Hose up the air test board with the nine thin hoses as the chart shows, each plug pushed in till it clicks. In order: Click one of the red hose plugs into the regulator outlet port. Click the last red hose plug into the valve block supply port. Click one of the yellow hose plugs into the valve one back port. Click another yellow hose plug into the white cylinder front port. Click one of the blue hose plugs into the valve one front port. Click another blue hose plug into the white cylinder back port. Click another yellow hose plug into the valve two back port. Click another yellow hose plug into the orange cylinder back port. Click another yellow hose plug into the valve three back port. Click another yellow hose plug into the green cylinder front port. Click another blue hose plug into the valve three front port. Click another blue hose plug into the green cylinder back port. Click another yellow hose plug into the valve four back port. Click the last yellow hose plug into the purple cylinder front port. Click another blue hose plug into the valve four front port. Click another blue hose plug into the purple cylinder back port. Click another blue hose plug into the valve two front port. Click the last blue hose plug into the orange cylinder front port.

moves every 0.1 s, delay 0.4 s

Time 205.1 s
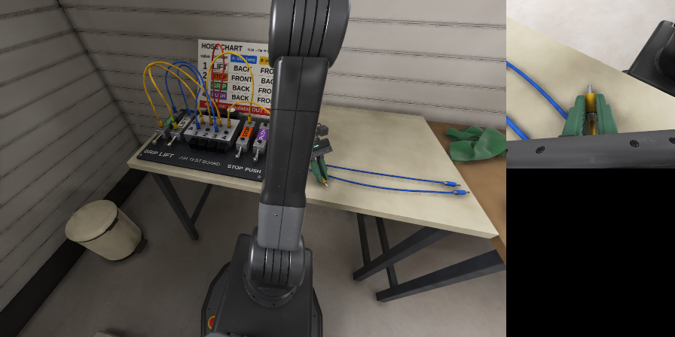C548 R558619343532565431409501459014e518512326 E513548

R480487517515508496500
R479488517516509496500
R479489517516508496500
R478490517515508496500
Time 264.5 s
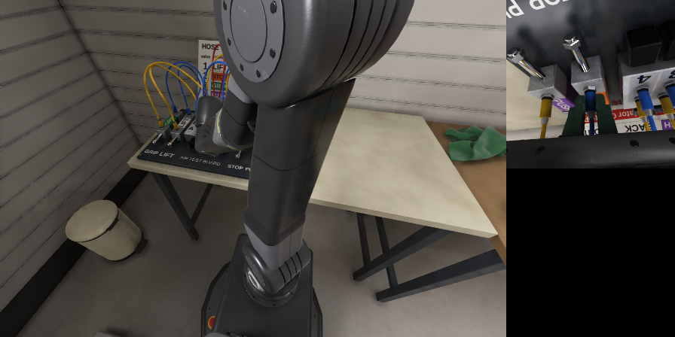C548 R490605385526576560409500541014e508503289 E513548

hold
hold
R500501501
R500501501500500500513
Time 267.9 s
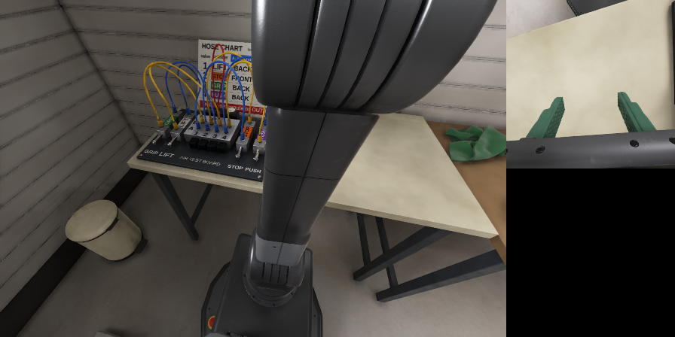C548 R554587362510599494409512539070e513503285 E513548

R500506500
hold
hold
hold
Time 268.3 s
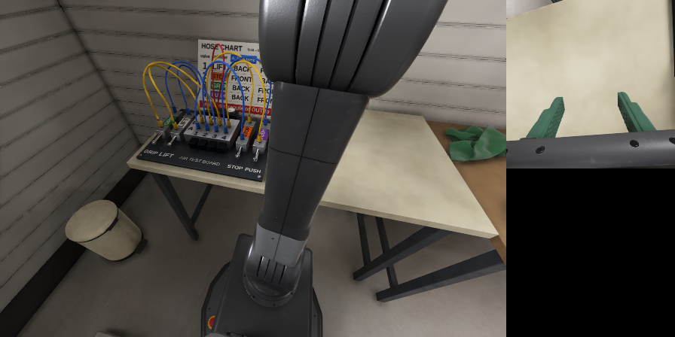C548 R562590365500600500409500541070e515503290 E513548

hold
hold
hold
hold
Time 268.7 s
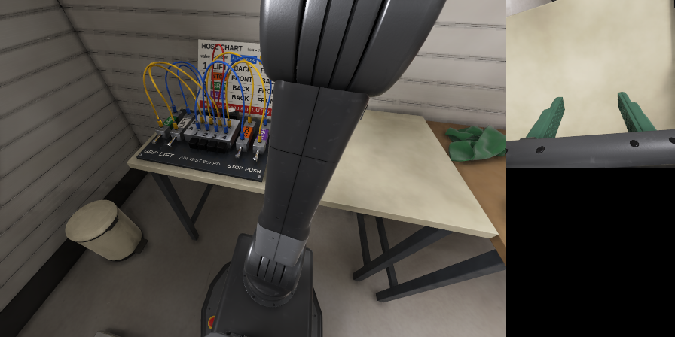C548 R562590365500600500409500541070e515503290 E513548

hold
hold
hold
hold
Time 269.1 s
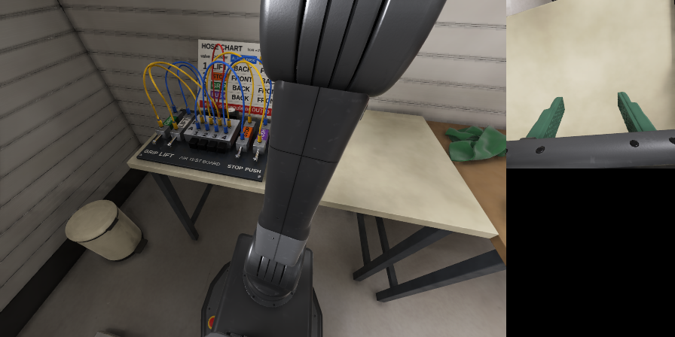C548 R562590365500600500409500541070e515503290 E513548

hold
hold
hold
hold
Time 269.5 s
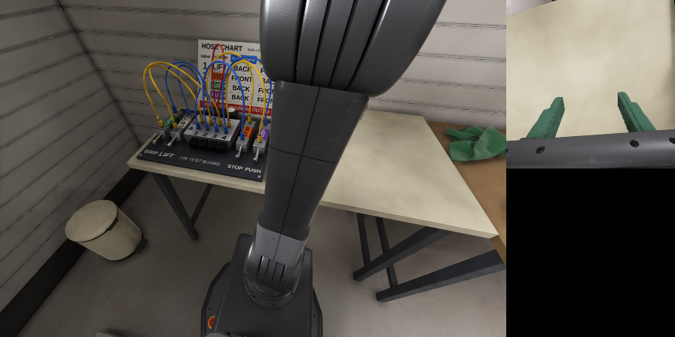C548 R562590365500600500409500541070e515503290 E513548

done
